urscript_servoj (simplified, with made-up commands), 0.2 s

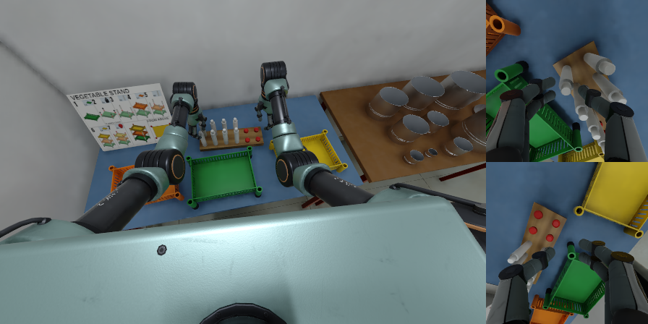R joints 38 -10 72 -9 -110 154, 596 -155 217, -1 0 -100, -87 -50 0, 36, tips 0 -27 145, 12 26 147, -12 26 147. L joints 46 -9 45 -6 -91 154, 633 149 142, -1 0 -100, 85 -53 -1, 34, tips 0 26 146, 12 -25 146, -12 -25 147. Torso joints 793. Base. Camera 118 -7 794, 45 -5 -89, -11 -99 0
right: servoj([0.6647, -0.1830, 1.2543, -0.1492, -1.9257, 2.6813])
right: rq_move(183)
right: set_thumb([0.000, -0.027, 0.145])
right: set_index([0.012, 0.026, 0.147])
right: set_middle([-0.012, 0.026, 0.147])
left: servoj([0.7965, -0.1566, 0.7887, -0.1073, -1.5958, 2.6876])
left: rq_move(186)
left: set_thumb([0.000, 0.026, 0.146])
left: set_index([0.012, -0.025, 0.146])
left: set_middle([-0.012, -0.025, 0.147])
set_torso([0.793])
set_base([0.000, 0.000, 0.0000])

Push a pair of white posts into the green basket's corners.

right: set_thumb([0.000, -0.027, 0.146])
left: servoj([0.8107, -0.1516, 0.6958, -0.1024, -1.5135, 2.6941])
left: rq_move(233)
left: set_thumb([0.000, 0.015, 0.146])
left: set_index([0.012, -0.014, 0.146])
left: set_middle([-0.012, -0.014, 0.147])
set_base([0.000, 0.000, -0.0002])
